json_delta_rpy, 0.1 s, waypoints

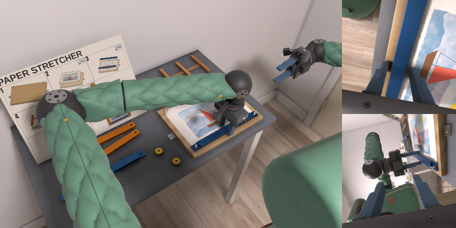R 591 -476 939, -11 99 -9, 1 -9 -100, 50. L 531 -223 836, 0 0 -100, 99 11 0, 38. Base. Camera 70 242 1640, 57 -30 -76, -46 -89 1

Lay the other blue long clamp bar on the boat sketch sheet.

{"right": {"position": {"x": -0.1, "y": 0.1, "z": 0.2}, "rotation": {"roll": 0.6, "pitch": -0.1, "yaw": -0.3}}, "left": {"position": {"x": 5.5, "y": 56.7, "z": 39.8}, "rotation": {"roll": -0.4, "pitch": -0.4, "yaw": -0.2}, "grip": 0.40}, "base": {"forward": 0.0, "left": 0.1, "turn_left": 0.0}}
